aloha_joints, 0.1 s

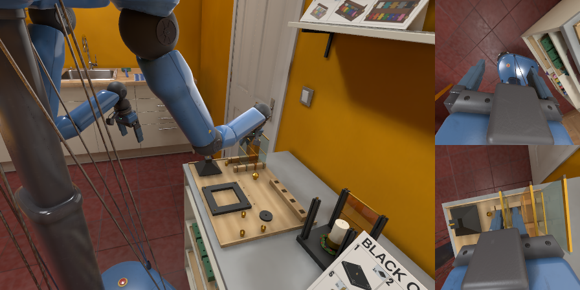R joints 4 24 75 26 -83 -59, 644 -158 139, 28 41 -87, 83 -56 0, 23. L joints 6 -27 138 0 -99 0, 303 239 157, 21 2 -98, 10 -99 0, 94. Torso joints 831. Base. Camera -258 -640 671, 72 51 -48, 60 -79 6
[0.103, -0.472, 2.413, -0.002, -1.732, -0.003, 1.00, 0.068, 0.421, 1.307, 0.449, -1.455, -1.030, 0.24, 0.831, 0.000, 0.000, 0.000]

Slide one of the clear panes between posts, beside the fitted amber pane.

[0.103, -0.472, 2.413, -0.002, -1.732, -0.002, 1.00, 0.068, 0.422, 1.308, 0.448, -1.455, -1.029, 0.00, 0.831, 0.000, 0.000, 0.000]
